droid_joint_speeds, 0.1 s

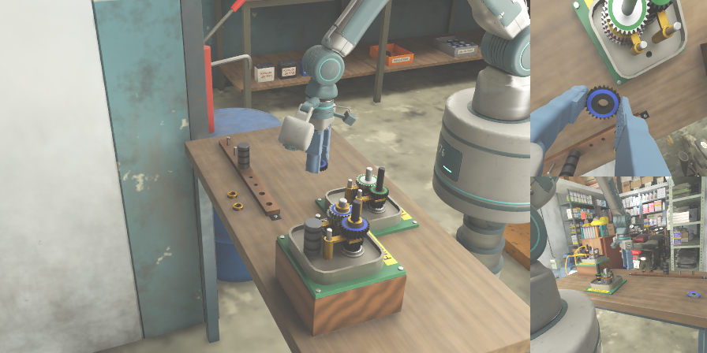R joints -15 38 103 5 35 43, 577 154 900, 5 6 -100, 53 85 8, 48. Torso joints 196. Base. Camera 846 1301 1567, -11 -85 -51, -99 13 0

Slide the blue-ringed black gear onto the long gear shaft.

[-0.38, -0.41, 0.32, -0.05, 0.07, 0.43, 0.58, 0.000, 0.000, 0.000, 0.00]
